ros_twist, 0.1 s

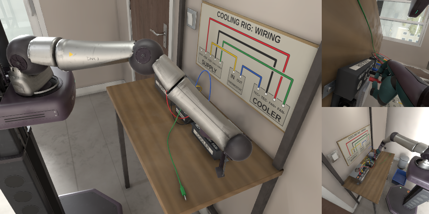R 636 -137 74, 63 60 -50, -69 72 0, 1, tips 17 34 106, 19 56 108, 7 45 62, -10 43 56, -22 42 51. Base. Camera 269 -743 660, 20 79 -58, 97 -25 0

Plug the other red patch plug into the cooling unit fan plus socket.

twist: {linear: {x: 0.005, y: -0.004, z: -0.031}, angular: {x: 0.00, y: 0.00, z: 0.00}}
gripper: {position: 0.000}
thumb: {thumb_x: 0.004, thumb_y: 0.016, thumb_z: -0.011}
index: {index_x: 0.005, index_y: -0.015, index_z: -0.010}
middle: {middle_x: 0.000, middle_y: 0.000, middle_z: 0.000}
ring: {ring_x: 0.000, ring_y: 0.000, ring_z: 0.000}
little: {little_x: 0.000, little_y: 0.000, little_z: 0.000}
cmd_vel: {linear: {x: 0.000, y: 0.000}, angular: {z: 0.00}}
